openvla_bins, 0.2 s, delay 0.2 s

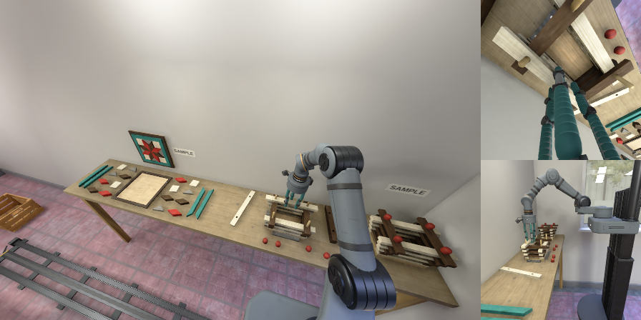R 277 237 876, 0 78 63, -28 61 -74, 46. Base. Camera 868, 0 -77 -64

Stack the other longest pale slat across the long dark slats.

128 124 124 128 128 128 103 128 128 128
